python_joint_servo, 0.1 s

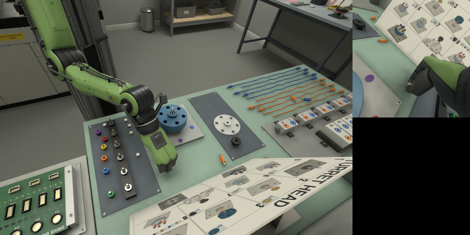R joints 14 14 81 -62 23, 567 -295 867, 0 0 -100, 92 -38 0, 2, tips 15 34 124, 16 58 126, 7 43 74, -10 40 66. Torso joints 830. Base. Camera 701 -514 1365, -30 60 -74, 87 49 5
arm.servo_j([0.252, 0.245, 1.420, -1.076, 0.404])
arm.gripper.move(0.002)
arm.move_thumb(0.015, 0.034, 0.124)
arm.move_index(0.016, 0.058, 0.126)
arm.move_middle(0.007, 0.043, 0.074)
arm.move_ring(-0.010, 0.040, 0.066)
torso.move(0.830)
base.move(0.000, 0.000, 0.000)

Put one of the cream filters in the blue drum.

arm.servo_j([0.253, 0.246, 1.422, -1.079, 0.405])
arm.gripper.move(0.001)
arm.move_thumb(0.016, 0.040, 0.123)
arm.move_index(0.017, 0.051, 0.123)
arm.move_middle(0.007, 0.043, 0.072)
arm.move_ring(-0.010, 0.040, 0.064)
